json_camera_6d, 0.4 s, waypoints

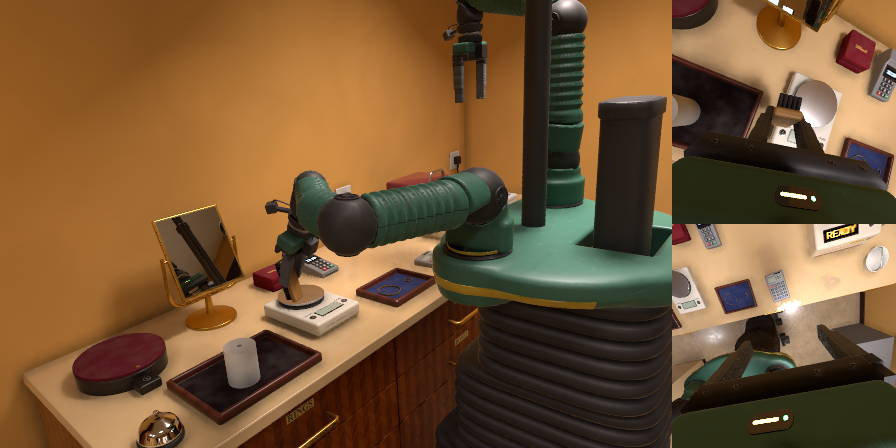R 380 -361 1426, 9 96 28, 68 -26 69, 110. L -111 127 1221, -22 78 58, 56 -39 73, 35. Base. Camera 1492, -9 -96 -28
{"right": {"position": [0.380, -0.361, 1.426], "rotation": [-0.731, -0.129, 0.670, 0.677, -0.264, 0.687], "gripper": 0.110}, "left": {"position": [-0.111, 0.127, 1.221], "rotation": [-0.803, -0.484, 0.349, 0.555, -0.393, 0.733], "gripper": 0.035}, "base": [0.000, 0.000, 0.000]}

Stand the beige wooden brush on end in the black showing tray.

{"right": {"position": [0.381, -0.361, 1.427], "rotation": [-0.731, -0.129, 0.670, 0.677, -0.263, 0.688], "gripper": 0.110}, "left": {"position": [-0.172, 0.183, 1.186], "rotation": [-0.688, -0.615, 0.385, 0.653, -0.293, 0.699], "gripper": 0.000}, "base": [0.000, 0.001, 0.000]}
